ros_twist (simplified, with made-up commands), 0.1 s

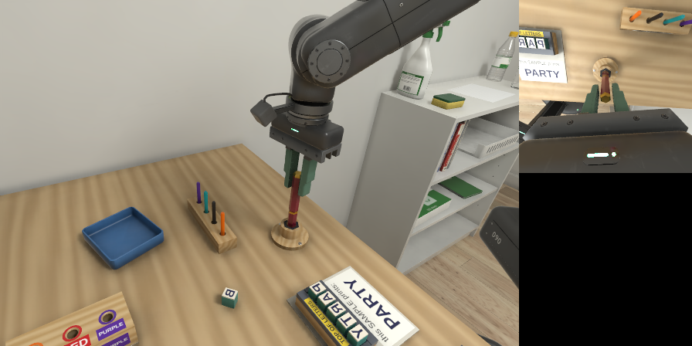R 575 -29 123, 0 0 -100, 73 -69 0, 23. Camera 615 427 414, 5 -85 -52, -99 -9 6

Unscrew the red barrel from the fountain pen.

twist: {linear: {x: 0.000, y: 0.000, z: 0.000}, angular: {x: 0.00, y: 0.00, z: 0.00}}
gripper: {position: 0.017}
